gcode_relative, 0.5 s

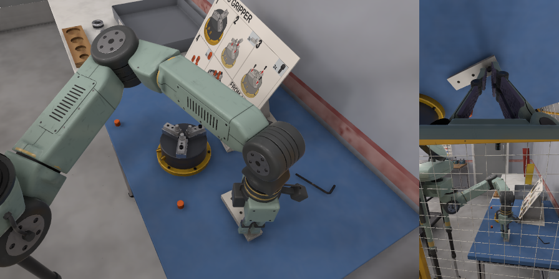R 634 -154 36, 0 0 -100, -45 -89 0, 9. Camera 419 -334 601, 33 57 -75, 88 -47 4

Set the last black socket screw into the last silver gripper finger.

G91 G1 X-11.9 Y56.9 Z64.4 A0.0 B0.0 C0.0 S5.7
